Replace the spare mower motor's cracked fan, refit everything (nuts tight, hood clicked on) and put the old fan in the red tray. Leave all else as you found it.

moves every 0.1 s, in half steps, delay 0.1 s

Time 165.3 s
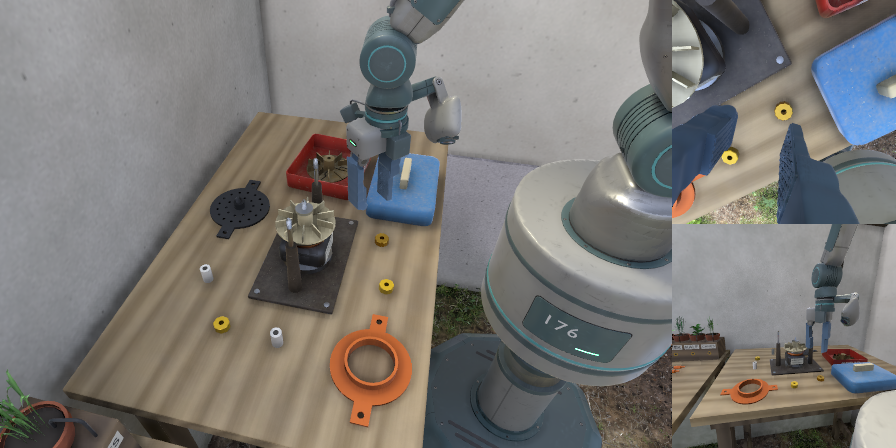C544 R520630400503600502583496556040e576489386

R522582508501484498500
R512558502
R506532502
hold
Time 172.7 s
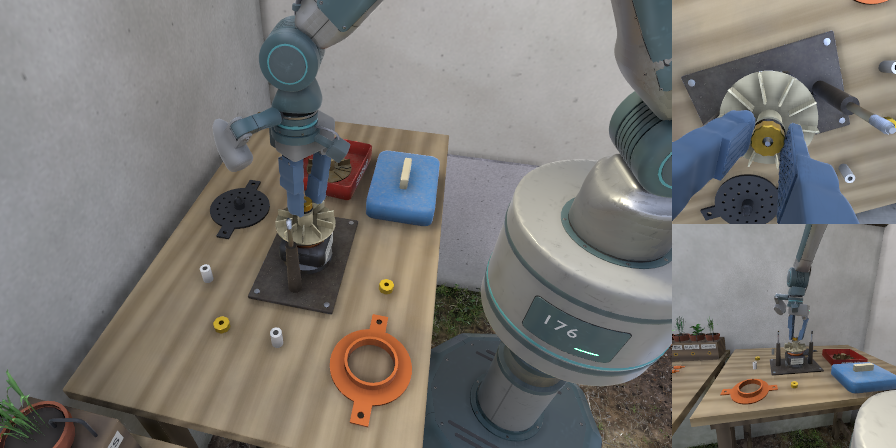C544 R482624386496600497421495439026e558498382

R498500512501616498500
R501500514501616498500
R504498514501616498500
R507498513501616498500
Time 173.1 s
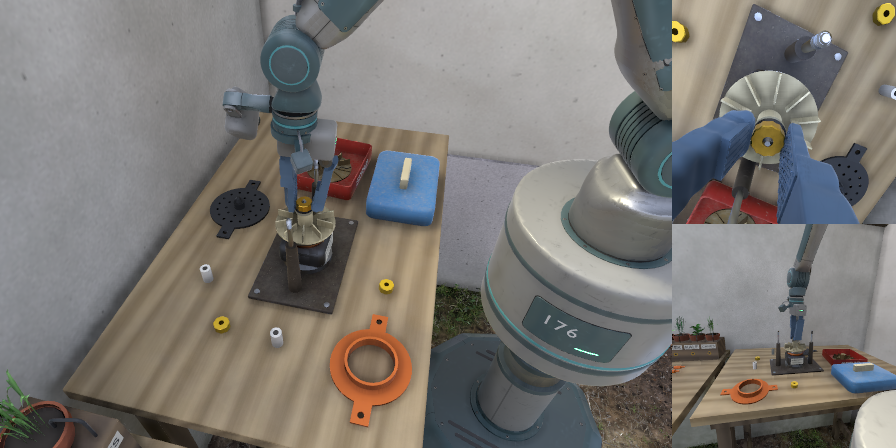C544 R482624389494600500401494510026e558498382

R510498510501616498500
R512498510501612498500
R512498507501596498500
R510498503500574497500
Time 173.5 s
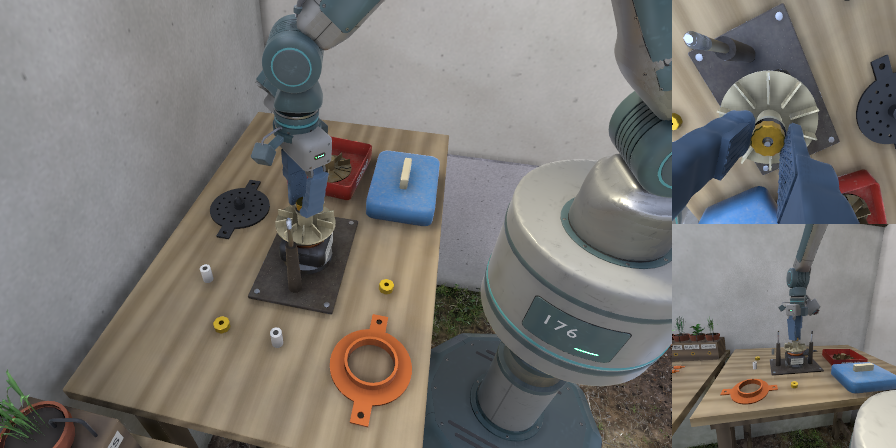C544 R483624391497600505451494587026e559498382

R507498501498542499500
R504498501500514500500
R503498500
hold
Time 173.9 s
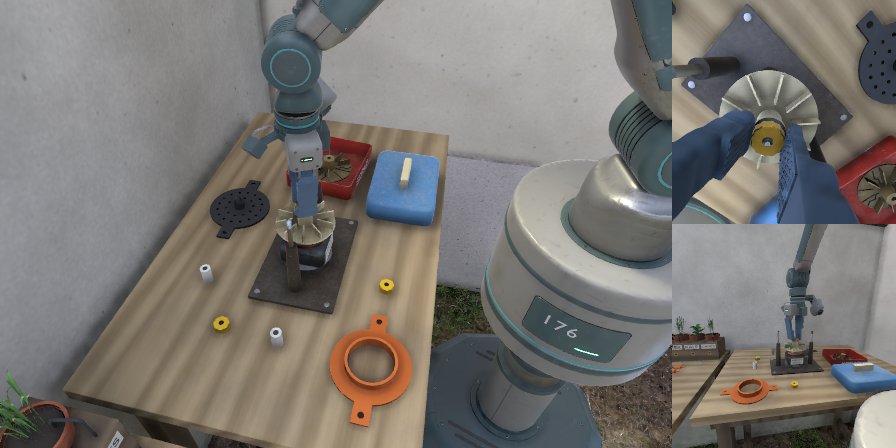C544 R484624392499600505475495597026e558498382

R503498500500500500510
hold
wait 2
R501498498500496500500
R500498500500478500500
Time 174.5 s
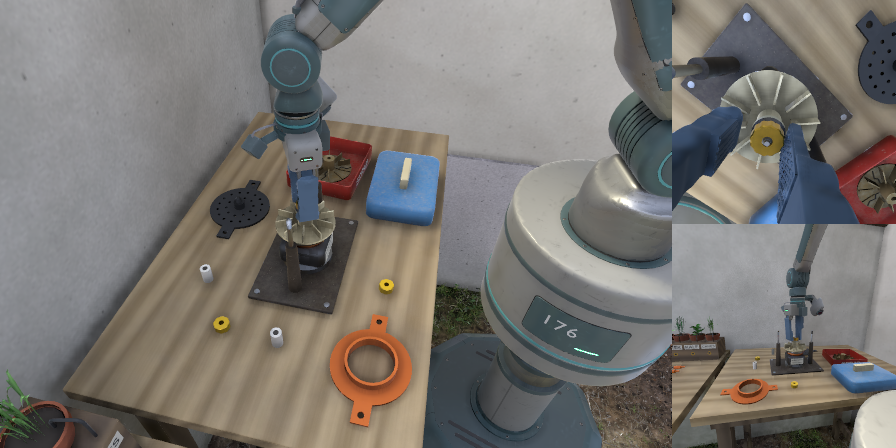C544 R484624392499600505475495597036e558498382

R496498499499452502500
R493498497499420502500
R491498492500396500500
R492496488500384500500
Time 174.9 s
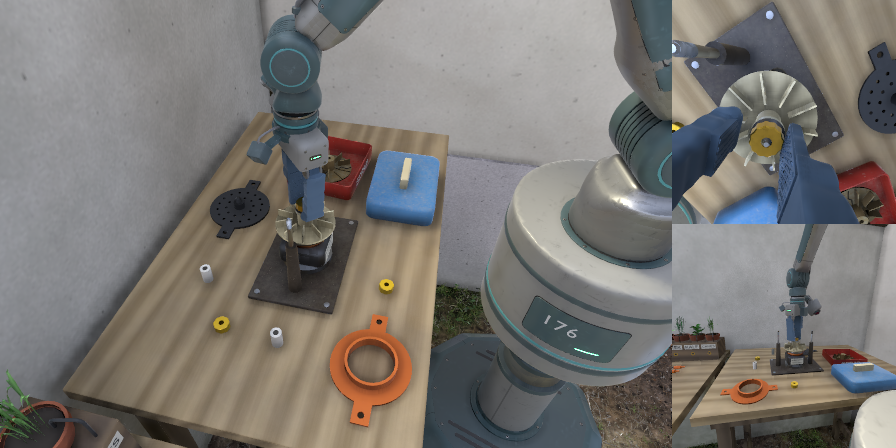C544 R483624391497600504443495582036e558498382

R494496488499382502500
R499496486499382502500
R501498486499382502500
R505498484499382502500
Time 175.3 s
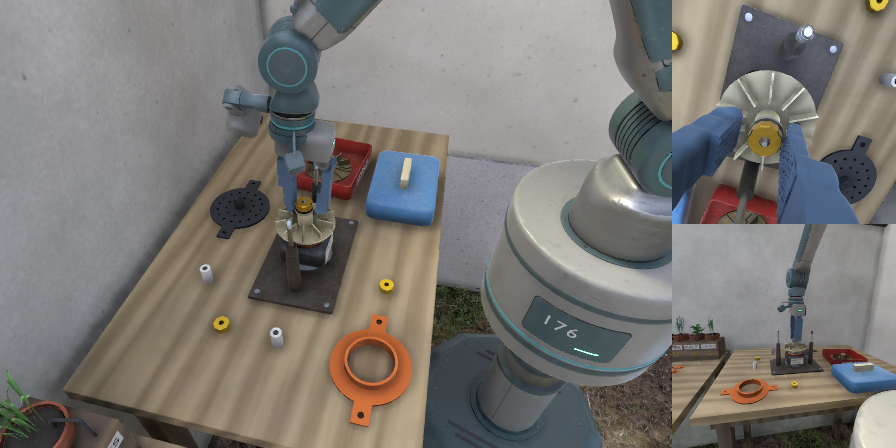C544 R481624389495600501400495508036e558498382

R510496485499382502500
R513496487497384500500
R515496491497382500500
R518498494497382500500
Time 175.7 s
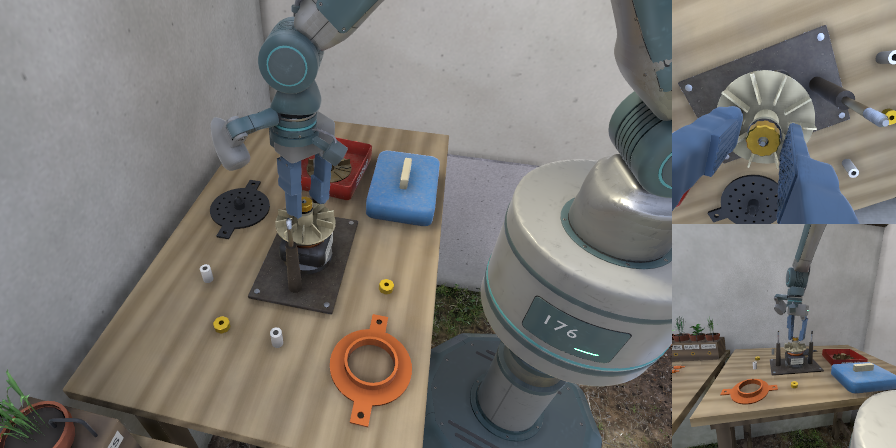C544 R482624385496600496431495428036e558498382

R519498495499382502500
R518498499499382502500
R520496504498382499500
R519496508498384499500
